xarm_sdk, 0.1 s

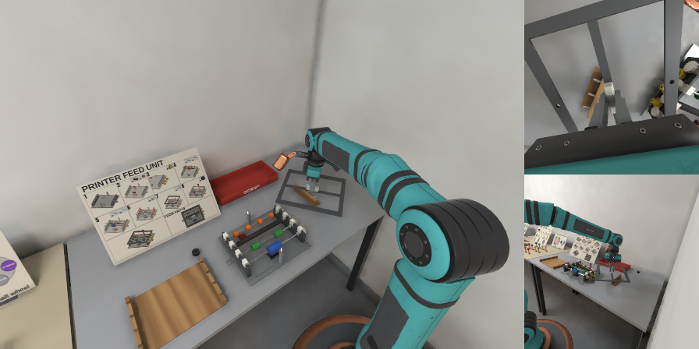R 489 -365 114, 0 -1 -100, -36 93 -1, 13. Camera 143 375 793, 51 -61 -61, -78 -63 -1
arm.set_servo_cartesian([489.5, -364.6, 114.2, -179.5, -0.1, -159.1])
arm.set_gripper_position(102)

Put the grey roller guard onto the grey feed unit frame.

arm.set_servo_cartesian([499.4, -293.5, 122.5, -179.9, 0.2, -145.2])
arm.set_gripper_position(0)
